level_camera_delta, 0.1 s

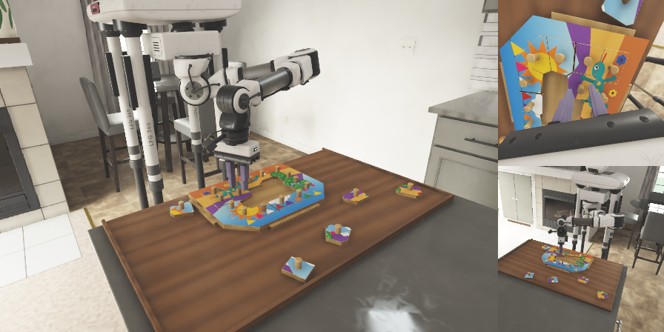R -42 385 757, 0 100 0, -85 0 53, 29. Base. Camera 1358, -1 40 91, 100 4 0

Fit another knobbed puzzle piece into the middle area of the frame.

R474484491500489500500
